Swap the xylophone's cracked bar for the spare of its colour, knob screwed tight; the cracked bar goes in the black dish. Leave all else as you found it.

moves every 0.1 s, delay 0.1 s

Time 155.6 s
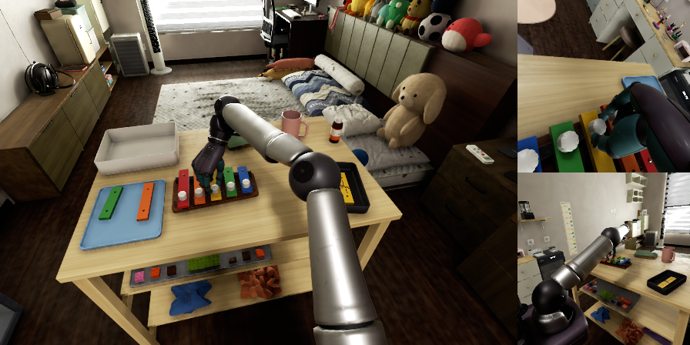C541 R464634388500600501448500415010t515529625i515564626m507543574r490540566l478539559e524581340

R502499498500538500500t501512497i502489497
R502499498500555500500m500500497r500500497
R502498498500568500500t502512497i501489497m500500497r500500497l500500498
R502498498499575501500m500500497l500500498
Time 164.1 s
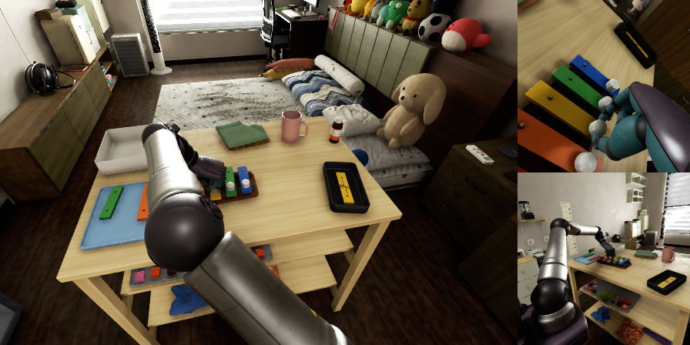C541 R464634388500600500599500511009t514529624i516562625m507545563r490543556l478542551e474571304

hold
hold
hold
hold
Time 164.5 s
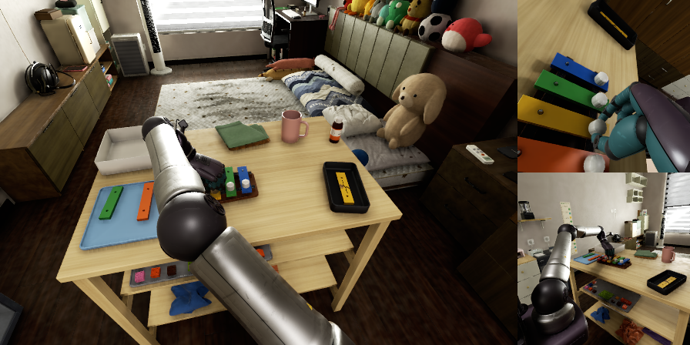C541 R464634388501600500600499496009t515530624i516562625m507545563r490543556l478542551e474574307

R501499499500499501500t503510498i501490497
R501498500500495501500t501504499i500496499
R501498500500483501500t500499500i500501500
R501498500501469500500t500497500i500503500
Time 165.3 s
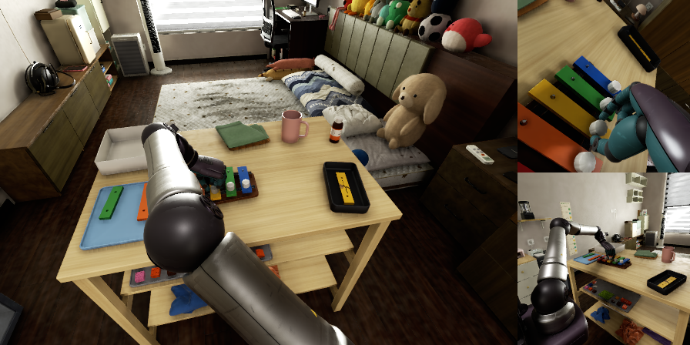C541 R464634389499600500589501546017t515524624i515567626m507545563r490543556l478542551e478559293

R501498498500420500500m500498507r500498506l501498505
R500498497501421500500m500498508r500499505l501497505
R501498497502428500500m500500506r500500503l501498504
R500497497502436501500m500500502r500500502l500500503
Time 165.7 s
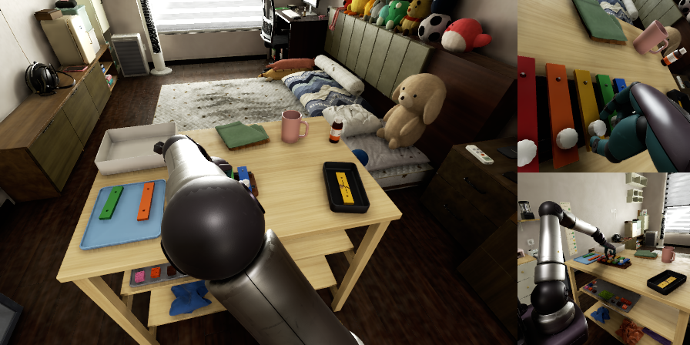C541 R464634389500600498527502596017t515524624i516569626m507543571r490541561l479540556e495544289

R501497498502442501500m499500502r500500502l500500502
R501496500502446501500m499500502r500500502l500500502
R502496500502448501500r500500502
R502496501501449501500r500500502
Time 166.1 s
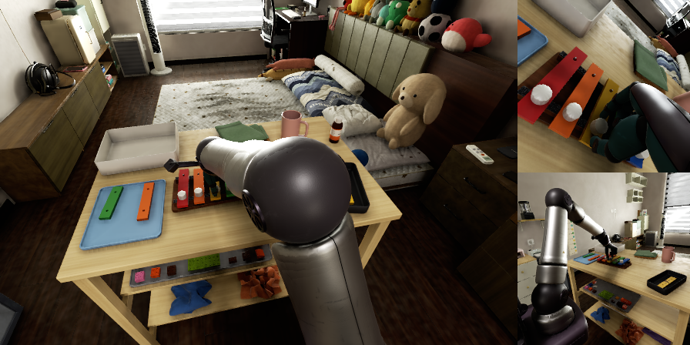C541 R464634388501600498465502594017t515524624i516569626m506543573r490540564l478539559e515539297

R501497500501446501500r500500502
R501497501500440502500
R501496501500434503500
R502496502500428503500
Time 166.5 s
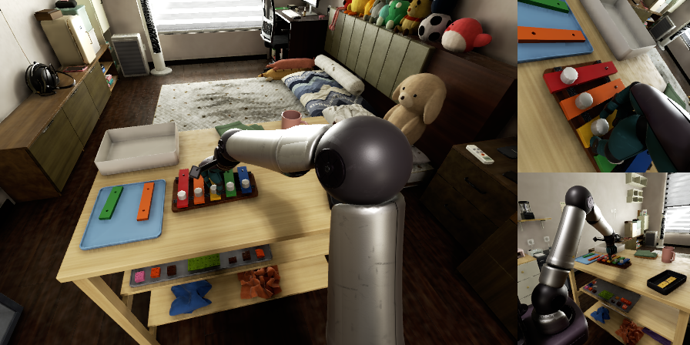C541 R463635388503600499420503560017t515524624i516569626m506543574r490540566l478539559e534545311

R503496501499424503500
R503497501499422503500
R504498501499421502500
R504500501499420502500
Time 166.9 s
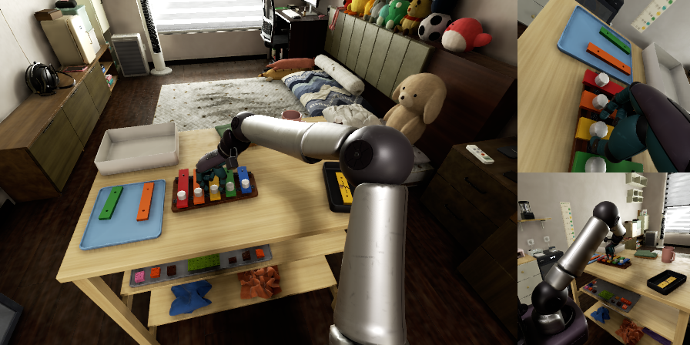C541 R463634388502600501401502485017t515524624i516569626m506543574r490540566l478539559e540562330

R504501500498426501500t500505500i500494500
R504502499498438500500
R504501499498457500500i500494500
R504500498498479500500t500499500i500498499
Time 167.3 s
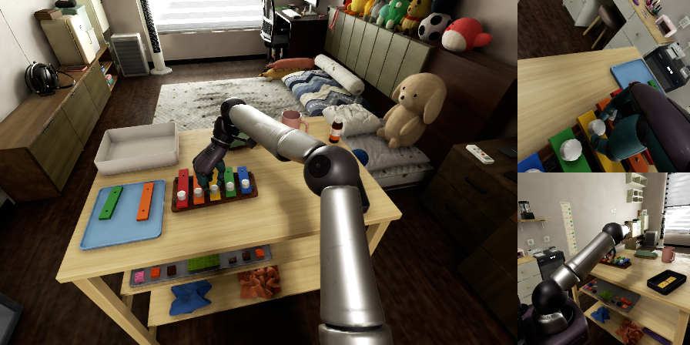C541 R463634388500600501438501422011t515528624i516565626m506543574r490540566l478539559e526579340

R503500498499500500500t500504499i500495498
R503500499499519499500t501508498i501491497m500500497r500500497l501500498
R502499499500537499500t501511497i502488497
R502499499500555500500r500500497l501500497
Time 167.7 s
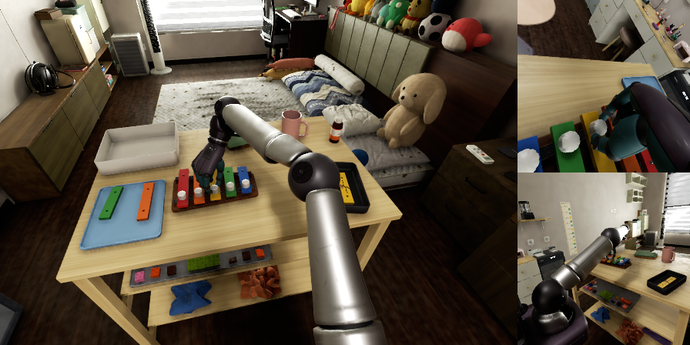C541 R464634388500600500439500420009t515529624i516563625m506543573r490540564l479539558e529578339

R502498499500568500500m500500497r500500497
R503498499500575501500i501490497m500500497l501500498
R503498499500578501500m500500497r500500497l500500498
R503497498500579501500m500500497l500500498
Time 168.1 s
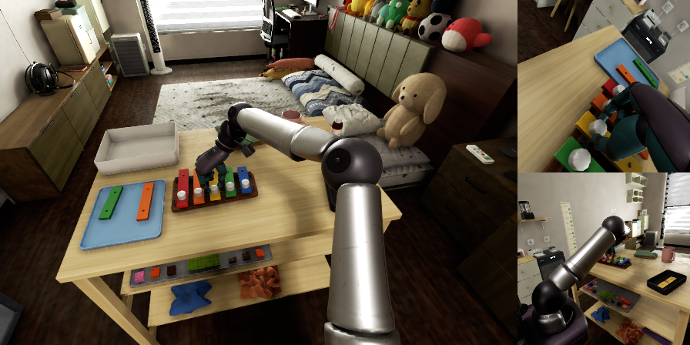C541 R463634388501600500403501475009t514529624i516562625m506543569r490540561l479539555e541560328

R503497498500577501500t503510498m500500497r500501497l500500498
R503497498501572501500
R503497499501567501500m500500497r500501498l500501498
R503497499501561501500
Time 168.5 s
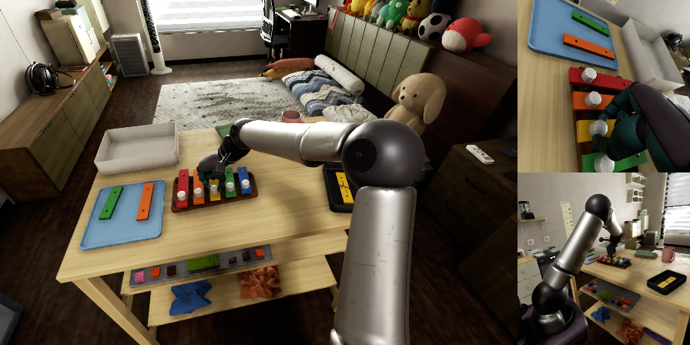C541 R463634388502600499414502551009t513529624i516562625m506544566r490541558l479540553e533544310

R502497499501556501500t505509498i501490497m500501498r500501498
R502497499502553501500
R502497499502553501500m500501499r500501499l500501499
R501497499502554500500
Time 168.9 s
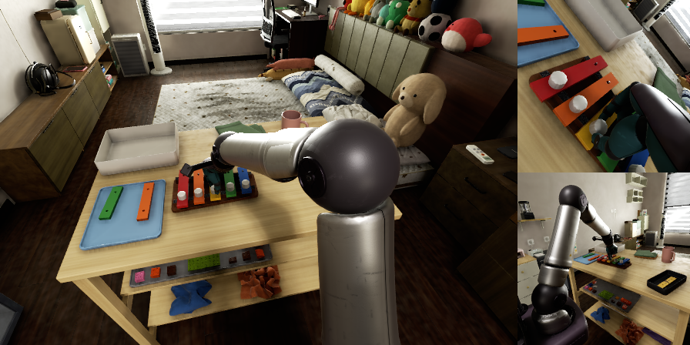C541 R464634388501600498457502590009t515530624i516563625m506544563r490542557l478541552e514539296

R501497499501556500500
R501497499501562499500t501508498r499501499
R501498499502569499500e427535483
R500498499502575499500
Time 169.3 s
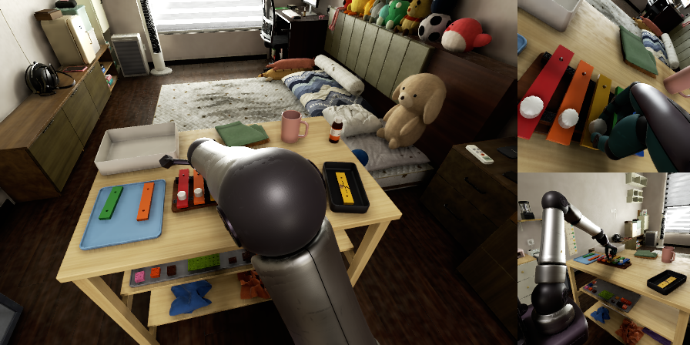C541 R464634388500600498515502599009t516530624i516563625m506545563r490542556l478542551e494544288

R500498499502578499500
R500499499502579499500
R500499499501578499500t502510497
R500500498500571499500
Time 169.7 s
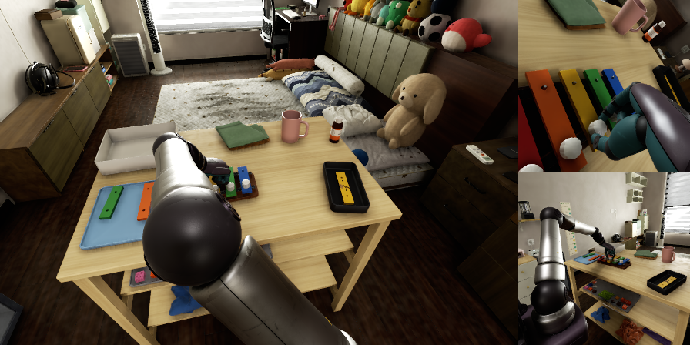C541 R464634388499600499582501558010t514529624i516562625m506545563r489543556l478542551e477560294

R500500498500560499500
R500499498500542499500
hold
hold
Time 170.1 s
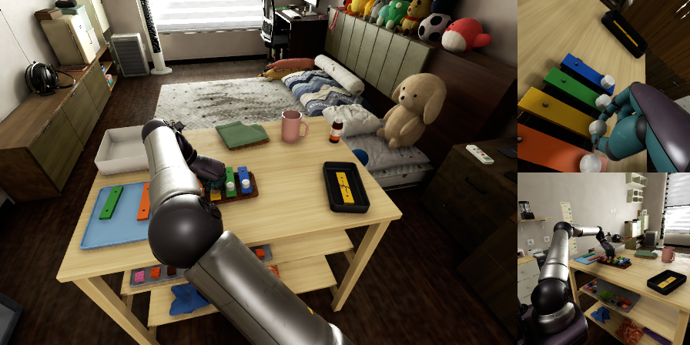C541 R464634388500600500600500501009t515529624i516562625m506545563r489543556l478542551e474573305

R501499499
hold
hold
R501499499500499500500t503508498i501492498
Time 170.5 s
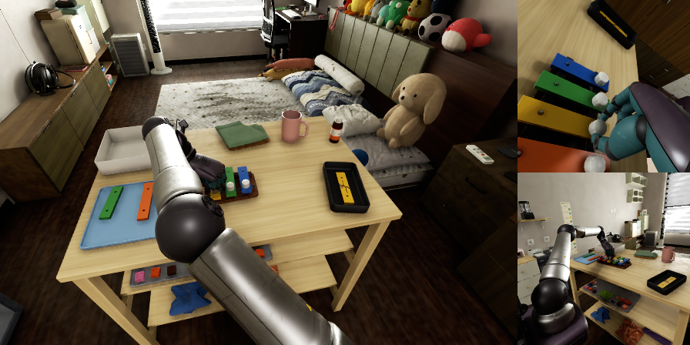C541 R464634388500600500600500496009t515529624i516562625m506545563r489543556l478542551e474574306

R501498499500495500500t501503499i500497499
R501498499500485500500t500499500i500501500
R501498500500472500500t500497500i500503500
R501497499500456500500t500496500i500504500
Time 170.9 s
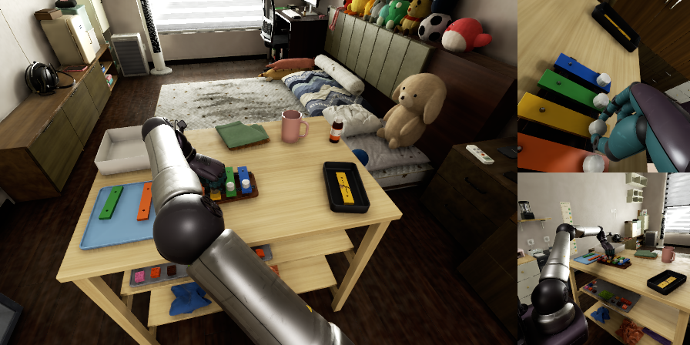C541 R464634388500600500600500503012t515528624i515564625m506545563r489543556l478542551e474573305

R501497499500444500500
R501497498500435500500t500499500m500500501r500500501l500500501
R501498498500431500500i500502500m500499505r500500503l501498503
R501498498500429500500t500499500m500498507r500499504l501498505
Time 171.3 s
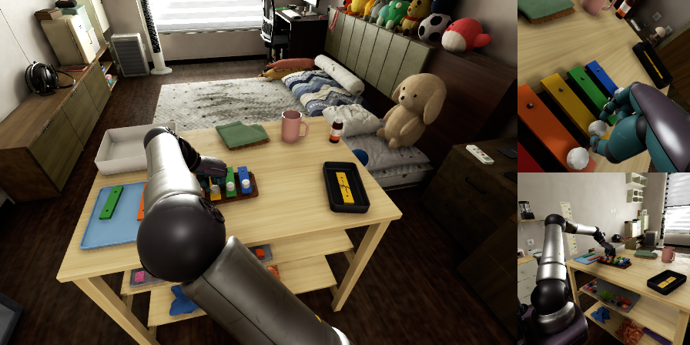C541 R464634389500600499577501564016t515525624i515568625m506544564r490542557l478541552e479556291

R500499498501429500500m500498508r500498507l500499503
R500500498501429500500m500498504r500499504l500500502
R500500497501430501500m500500502r500501503l500500502
R501499498501435501500m500501502r500500502
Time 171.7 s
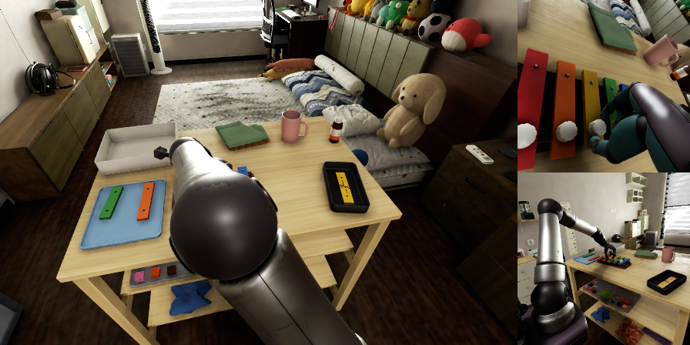C541 R464634388501600498513502599016t515524624i515569625m506542571r490541563l478540556e496543289

R501498499502441501500m500502503
R501497500502447501500m500501502l501500502
R501497500502450501500m500501502r500500502
R501496500501451501500
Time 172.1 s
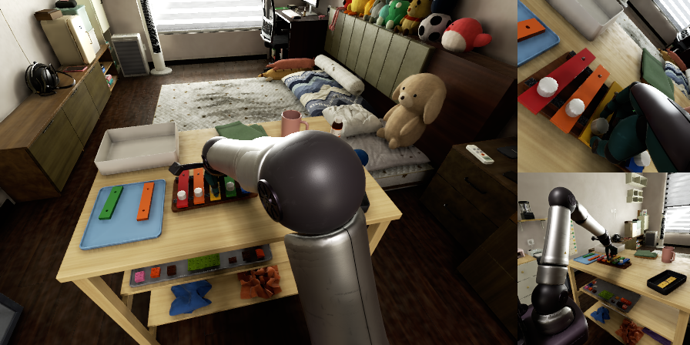C541 R464635388502600499455502589017t515524624i515569625m506543574r490541565l478540558e516539298

R501497500501452502500t500504500i500496500r500499501l500499501
R501496501500455502500
R502496501500463503500i500496500
R502496501500476502500t500503501i499500500
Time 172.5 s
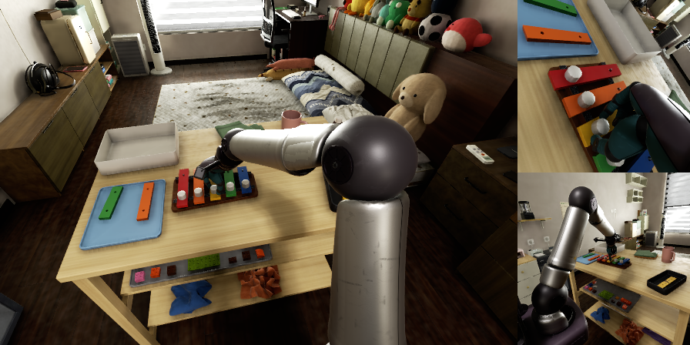C541 R464635388502600500419502559013t515528624i515567625m506544574r490540566l478539559e532543309

R502496500500489502500t500503501
R501497499500500501500t500503500
R501498499500508501500t500503499i501495499m500500499
R501499499500519500500t501508497i502489497m500500497r500501498l501501498
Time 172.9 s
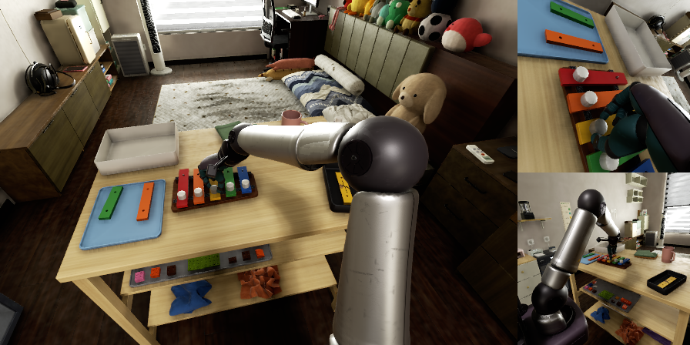C541 R464634388500600500415500553011t515529625i515567625m506544574r490540566l478539559e535544311

R501498499500529500500t501513496i502485496r500500497l501501497
R501498499500537500500m500500497
R501497499500543500500m500500497r500500497l501501498
R501497499501546500500t503512496m500500497r500500497l501501498
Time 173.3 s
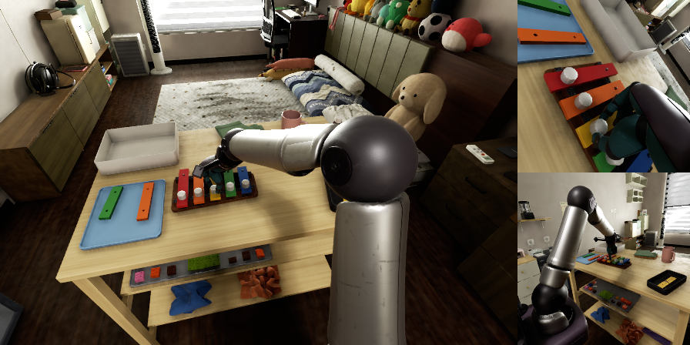C541 R464634388501600499437501578009t514531624i515564625m506544571r490540563l479540556e525540303

R501497499501549500500m500500497l501501498
R501497499501550500500m500500497r500500497l500500498
R501498499501553500500
R501498499501559499500m500500497r500501497l500500498
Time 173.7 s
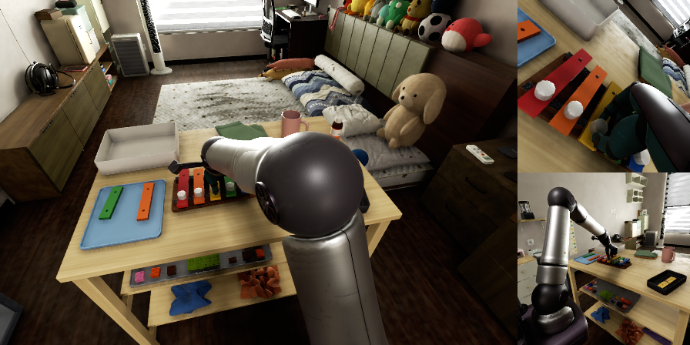C541 R464634388500600498484502599008t515531623i515564625m507544567r490540559l479540554e506540292

R501498499502560499500
R501498499502556499500t502512497m500500497r500501498l500501498
R501498499502548499500
R501499499501540499500
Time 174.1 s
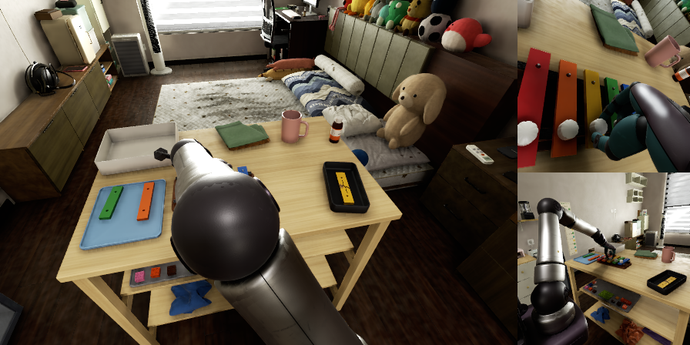C541 R464634388499600500541501591009t515530624i515564625m507544564r490541557l478541552e488547287

R501500499500532499500m500501499r500501499l500501499
R501501499500525499500
R501501499500518500500
R501501499500511500500
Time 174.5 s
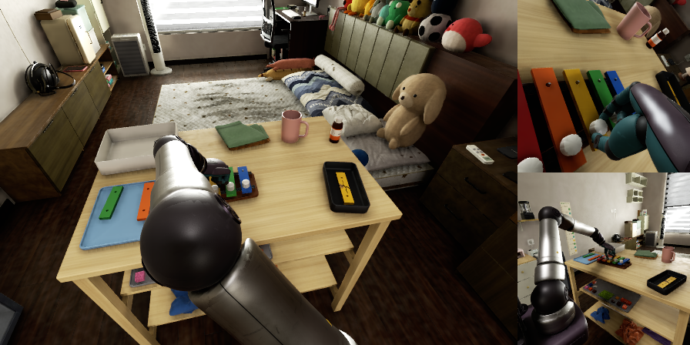C541 R464635388500600500567500574009t514530624i515564625m507545563r490542556l478542551e481554288

hold
hold
hold
Rt504513497r499501499
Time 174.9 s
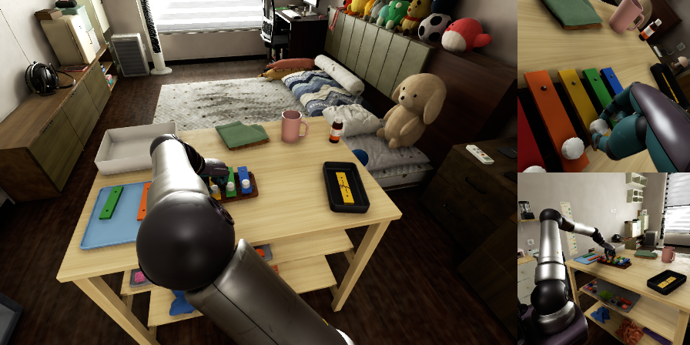C541 R464635388500600500570500571009t514530624i515564625m507545563r490542556l478542551e480555289

hold
R502501499500508500500
R502501499500521500500
R501501499500532500500
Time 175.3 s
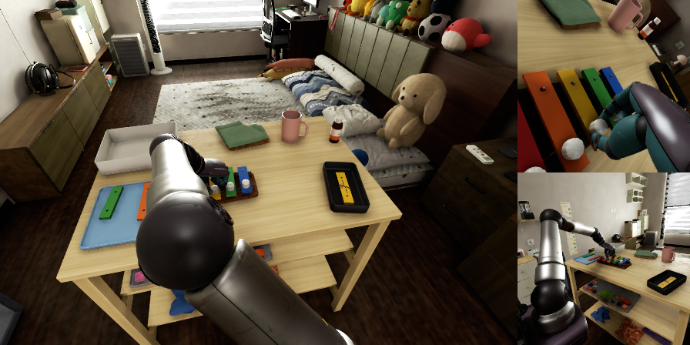C541 R464635388500600500575500566009t515530624i515563625m507545563r489543556l478542551e479556290

R501502499499535500500
R501502499499529500500
hold
R502501498500509500500t506513496
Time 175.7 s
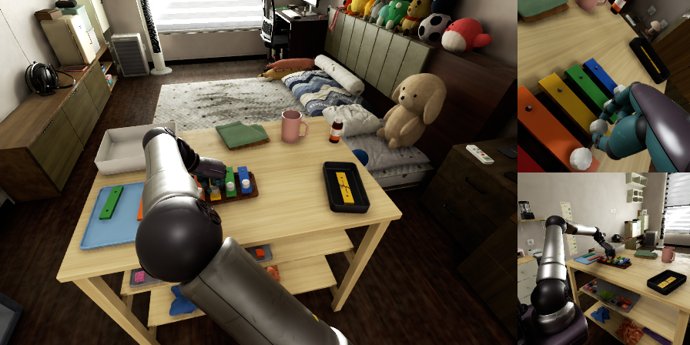C541 R464635388500600500591500541009t513530624i516563625m507545563r489543556l478542551e475562294

hold
hold
hold
hold
R501501499499508500500
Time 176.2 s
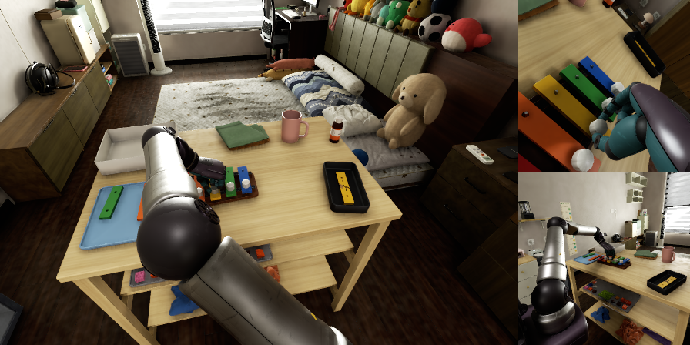C541 R464635388500600500593500537009t514530624i516563625m507545563r489543556l478542551e474564296

R501501499499514500500
R501501499500518500500
R501501499500517500500t507513496i501489497
R502501499500512500500
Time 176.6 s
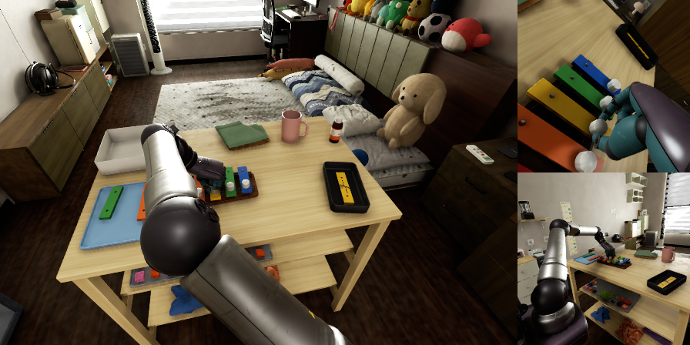C541 R464635388500600500597500522009t514530624i516563625m507545563r489543556l478542551e473568299

hold
hold
hold
hold
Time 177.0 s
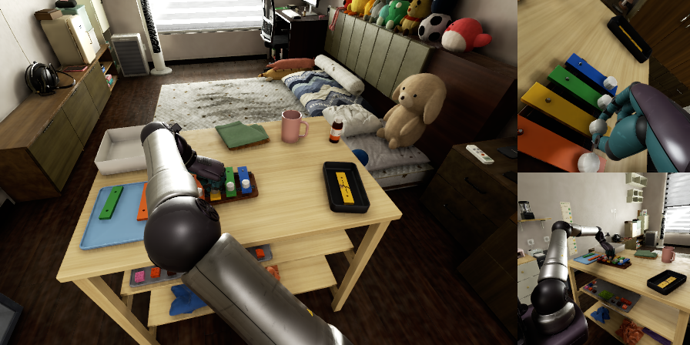C541 R464635388500600500599500517009t514530624i516563625m507545563r489543556l478542551e473569301

Rt506510498i501492498
Rt502503499i500497499
Rt500499500i500501500
Rt500497500i500503500
Rt500495500i500505500
Rt501494500i500507500m500499505r500498504l501498503
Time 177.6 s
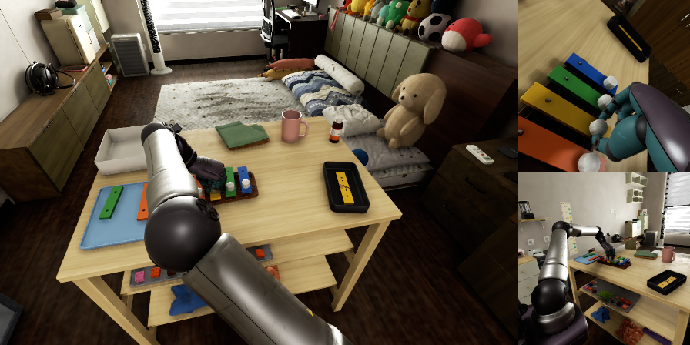C541 R464635388500600500599500516014t513527624i516566625m507545563r489543556l478542551e473569301

Rm500499506r500499503l500499503
Rm500500506r500498507l501498506
Rm500500506r500499504l500499503
Rm500500505l501498504
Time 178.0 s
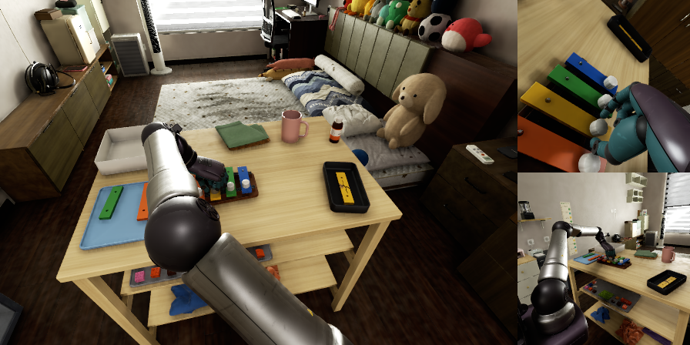C541 R464635388500600500599500516020t514522624i516571625m507544570r490540562l478540556e473569301

R501496499t501500501i499501501m500499504r500500502l501499503
R501486499m500500502
R501474498t500493501i499509501r500500502
R504459494t500487500i500513500r500500502l500500501
